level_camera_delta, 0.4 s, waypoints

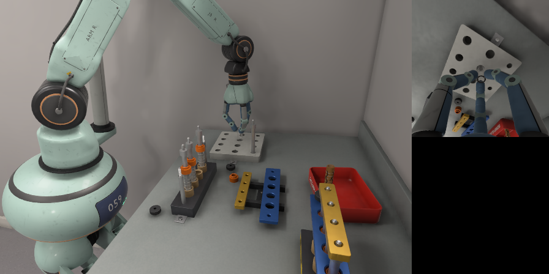R 87 337 804, 0 100 0, 96 0 -28, 15, tips 0 -14 147, 14 8 147, -14 8 148. Base. Camera 406, -3 41 91, 100 7 0

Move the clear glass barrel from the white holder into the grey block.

R500467499502500499485t500509495i489494493m511494493 B499500500
